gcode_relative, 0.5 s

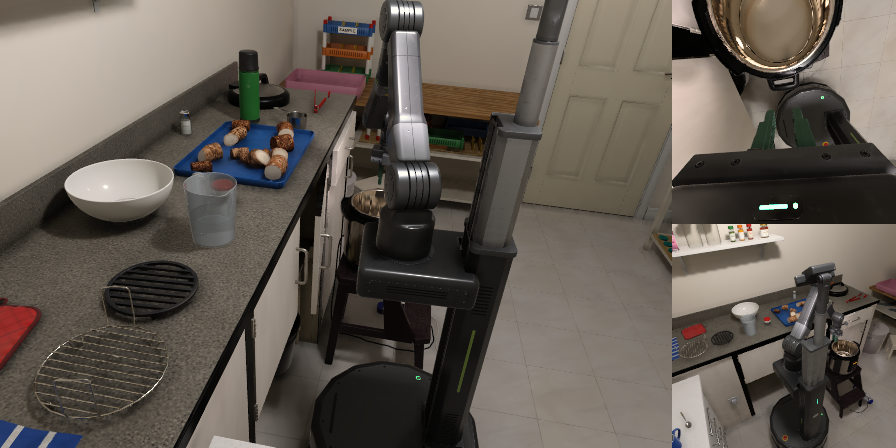R 118 -444 912, 1 -1 -100, -99 11 -2, 22. Base. Camera 154 1137 1640, 7 -86 -50, -99 -11 6

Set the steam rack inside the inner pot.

G91 G1 X87.0 Y95.6 Z54.8 A-0.6 B-0.6 C8.6 S21.9
